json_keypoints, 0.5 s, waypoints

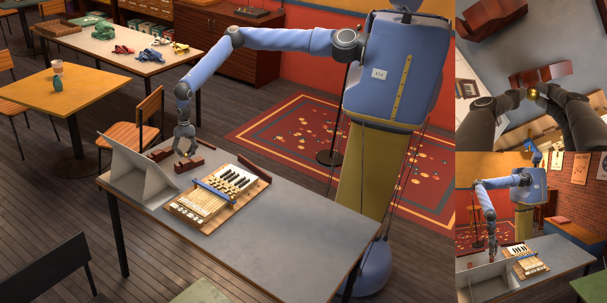R 512 -890 117, 0 0 -100, -72 70 0, 14, tips 0 -19 176, 15 17 178, -15 19 178. Base. Camera 1999 87 1293, -75 -37 -55, -45 89 2
{"arm": {"points": [511.8, -890.0, 236.9, 524.4, -902.2, 117.0, 499.8, -878.3, 116.8], "thumb": [0.0, -19.0, 175.9], "index": [15.2, 16.8, 177.9], "middle": [-15.2, 18.9, 177.9]}, "base": [0.0, 0.0, 0.000]}

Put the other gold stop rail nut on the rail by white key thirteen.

{"arm": {"points": [558.5, -838.2, 246.3, 568.8, -837.6, 126.4, 548.7, -838.8, 126.3], "thumb": [0.0, -5.6, 170.4], "index": [15.2, 6.4, 173.9], "middle": [-15.2, 7.4, 173.9]}, "base": [0.0, -0.1, 0.000]}
